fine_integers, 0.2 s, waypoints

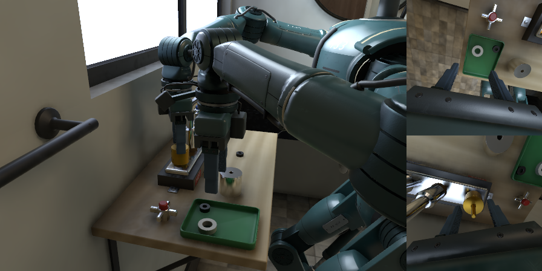R 446 146 100, -1 1 -100, -45 89 1, 54. L 320 314 129, -1 0 -100, 1 -100 0, 64. Base. Camera 229 762 392, 23 -89 -38, -97 -26 1
44632,14593,10045,7251,-30465,-195,5363,32023,31396,12865,-31375,-106,187,6372,0,0,0

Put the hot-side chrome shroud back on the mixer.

44634,14494,14445,7253,-30470,-183,5363,32011,31392,12874,-31378,-110,170,6372,18,3,-1
